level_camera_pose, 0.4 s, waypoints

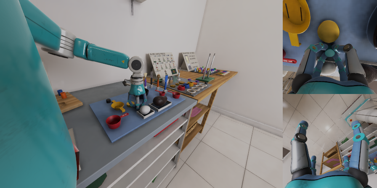R 505 -61 -174, 0 100 0, -64 0 77, 126, tips 0 -73 123, 72 0 123, 0 72 123, -72 0 123. L -22 269 429, 0 100 0, -10 0 99, 19, tips 0 16 122, 16 0 123, 0 -16 123, -16 0 123. Base. Head 50 25. Camera 293, 0 42 91, 100 0 0
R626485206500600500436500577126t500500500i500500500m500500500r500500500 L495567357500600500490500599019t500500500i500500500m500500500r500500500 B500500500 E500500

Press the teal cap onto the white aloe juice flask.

L494564357500600500490500599003t500470476i460500462m500541461r541500462
